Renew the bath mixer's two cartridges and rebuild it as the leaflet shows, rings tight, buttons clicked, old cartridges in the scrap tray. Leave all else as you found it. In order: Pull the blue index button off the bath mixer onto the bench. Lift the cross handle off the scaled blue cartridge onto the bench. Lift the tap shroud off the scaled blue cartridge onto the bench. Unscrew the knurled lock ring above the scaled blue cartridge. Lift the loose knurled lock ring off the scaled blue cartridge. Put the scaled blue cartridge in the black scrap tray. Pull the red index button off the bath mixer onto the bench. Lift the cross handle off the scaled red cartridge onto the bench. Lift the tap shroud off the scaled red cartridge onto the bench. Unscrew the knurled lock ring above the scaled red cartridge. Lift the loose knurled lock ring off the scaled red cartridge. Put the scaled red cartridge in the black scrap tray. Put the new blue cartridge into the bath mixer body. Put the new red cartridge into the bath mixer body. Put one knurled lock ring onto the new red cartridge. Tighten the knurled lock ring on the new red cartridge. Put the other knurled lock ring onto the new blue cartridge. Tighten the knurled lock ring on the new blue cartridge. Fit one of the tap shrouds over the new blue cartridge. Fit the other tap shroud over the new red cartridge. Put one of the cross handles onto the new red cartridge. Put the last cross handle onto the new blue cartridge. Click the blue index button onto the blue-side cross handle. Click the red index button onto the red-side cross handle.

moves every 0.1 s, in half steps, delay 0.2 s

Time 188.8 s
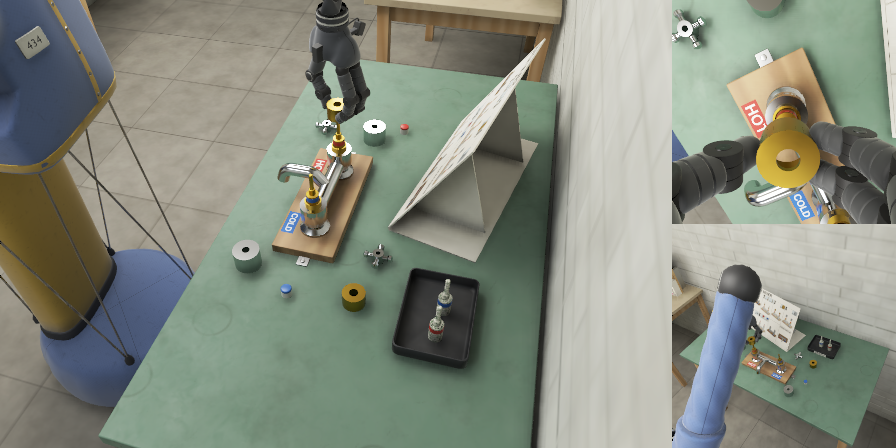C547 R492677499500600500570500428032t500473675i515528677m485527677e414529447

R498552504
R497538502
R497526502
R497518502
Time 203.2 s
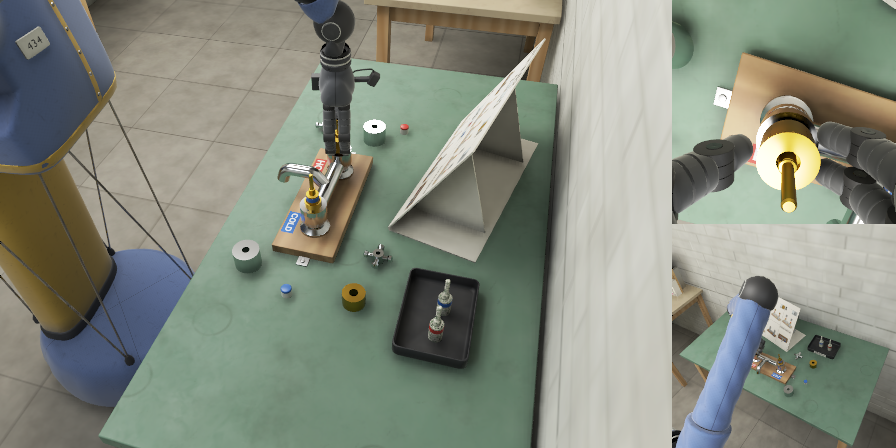C547 R493695499500600500514500401047t500465677i515534678m485534678e422539446

R496498501499410498500
R497498502500444500500
hold
R500496500500498500500
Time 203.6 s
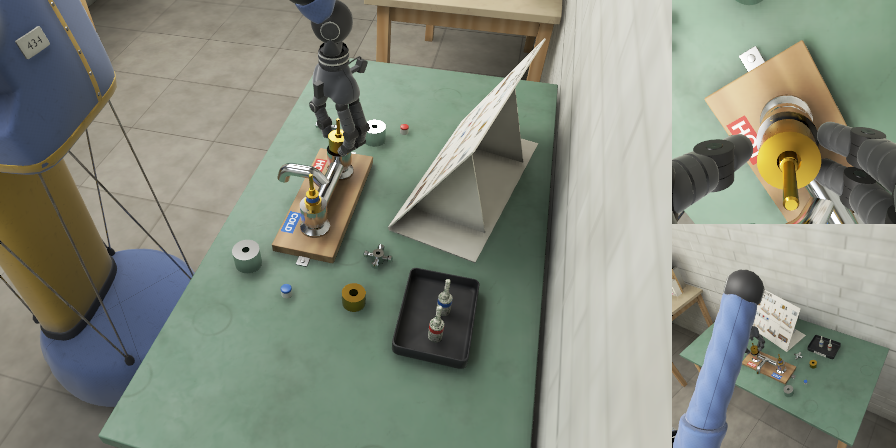C547 R492695499500600499569500428047t500465677i515534678m485534678e420534454

hold
Rt500505500i500496500m500496500
R498498504t500506500i500490500m500495500e507512489
R498498504500502500500t500506500i500495500m500495500e509516480
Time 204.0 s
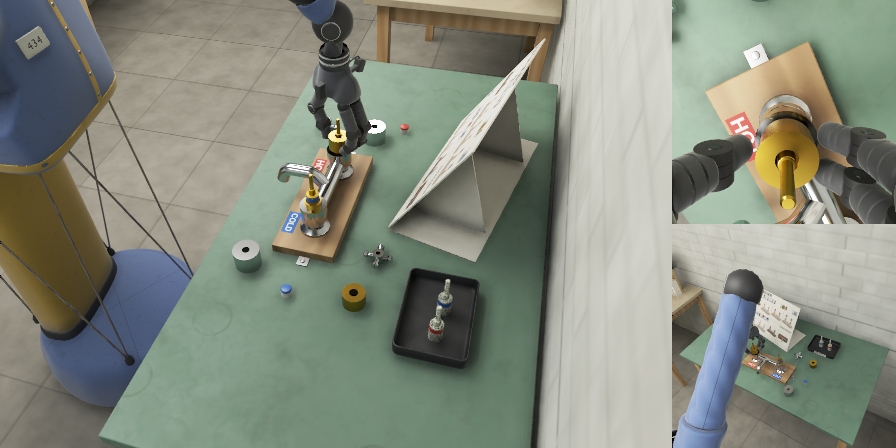C547 R492695499500600500570500429045t500466677i515533678m485533678e420534454

Rt500506500i500500501m500499500e510518477
R497498502500508500500t500507498i500495499m500495499e512524470
R500498503500546500500t500516494i500487496m500487496e517536454
R501498502500584500500t500525489i500479492m500479493
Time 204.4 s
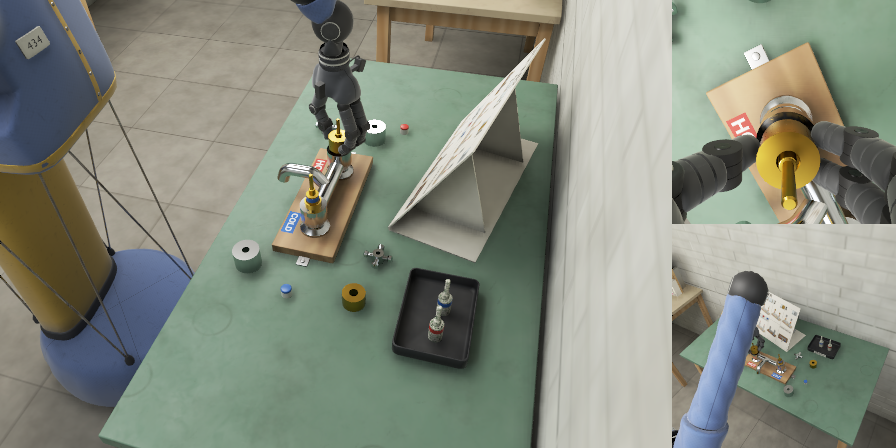C547 R492695499500600500568500426036t500472677i515530679m485530678e421537449

R501498502500600500500i500479492m500479493
R500496503500602500500t500526489i500478493m500479493
R500496503500602500500i500479493e514538466
R500496503500602500500
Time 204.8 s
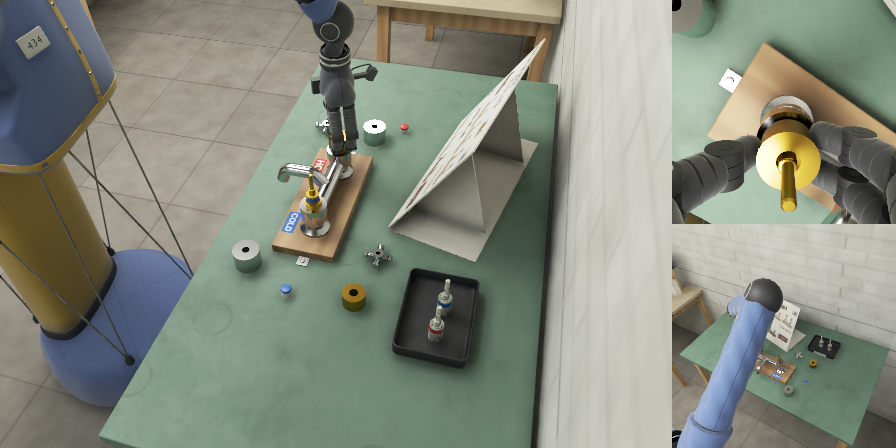C547 R493695500500600500504500400032t500473676i515528677m485528677e424545438

R500496503500600500500
R498496501500598500500e512536470
R498496501500598500500
R498496501500598500500e512538473
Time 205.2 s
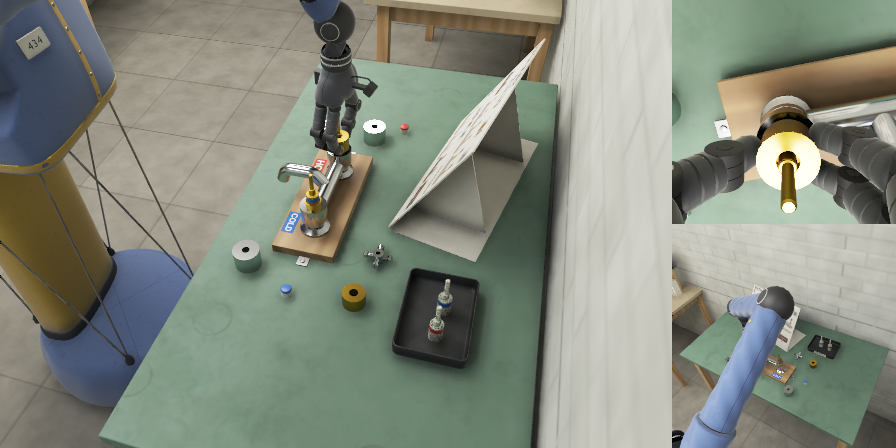C547 R493695499500600500433500426032t500473676i515527677m485528677e427553431

R498496501500598500500
R498496501500598500500e510536477
R497496500500598500500
R497496500500598500500e510536477
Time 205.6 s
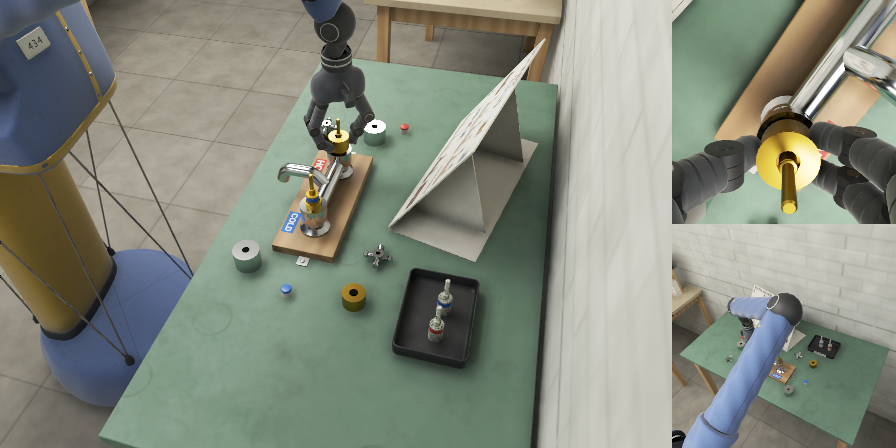C547 R494695499500600500400500493032t500473676i515528677m485528677e428560425

R497496500500596500500
R496496501500596500500e508536481
R497496502500598500500
R497496502500598500500e506534482
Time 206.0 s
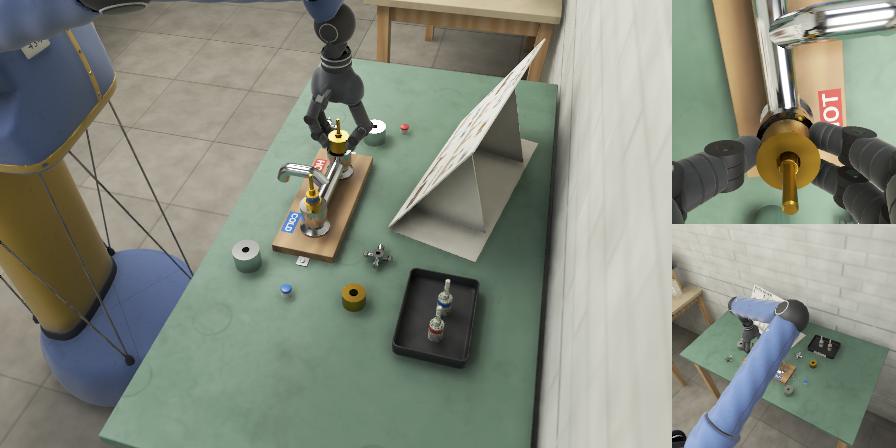C547 R493695498500600500422500562032t500473676i515528677m485528677e430567420

R497496502500598500500
R497496502500596500500e506530485
R497496502500594500500
R497496502500594500500e506530488
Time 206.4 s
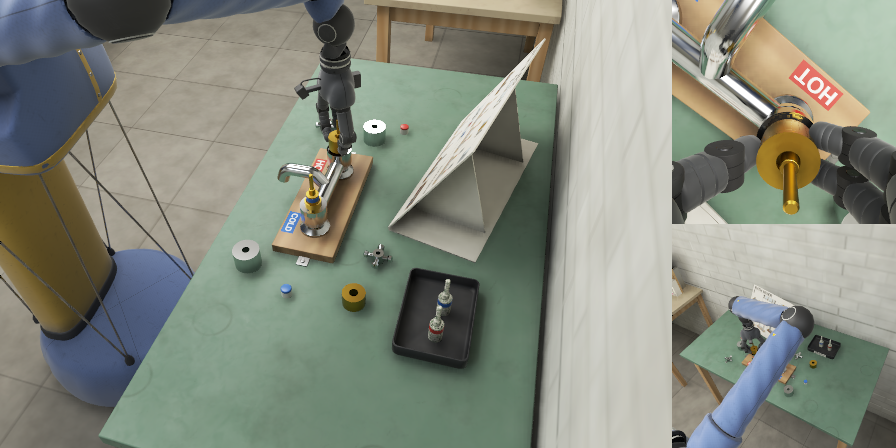C547 R493695498500600500486500599032t500473676i515528678m485528677e431574416

R497496502500594500500
R497496502500594500500e506530488
R497496502502594499500
R498496504500594500500e504528489
